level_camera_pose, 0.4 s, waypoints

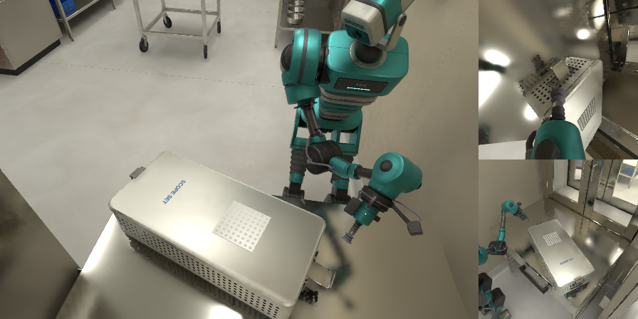R 257 585 332, -47 75 -46, -45 -66 -61, 40. Camera 719, 2 71 70, 100 -3 0
R564646333453575454455434439040

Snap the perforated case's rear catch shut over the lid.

R565658332454577456457437435040
